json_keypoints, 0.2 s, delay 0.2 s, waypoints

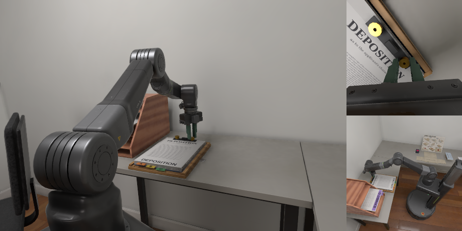R 748 248 838, 0 0 -100, 96 -26 0, 23. Base. Camera -119 -429 1209, 72 66 -23, 66 -75 -6
{"arm": {"points": [748.4, 248.1, 957.6, 727.6, 253.2, 837.6, 769.0, 241.9, 837.6]}, "base": [0.0, 0.0, 0.000]}

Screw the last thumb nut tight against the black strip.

{"arm": {"points": [747.1, 247.2, 957.5, 732.8, 257.9, 837.4, 762.2, 235.4, 837.6]}, "base": [-0.3, -0.3, 0.000]}
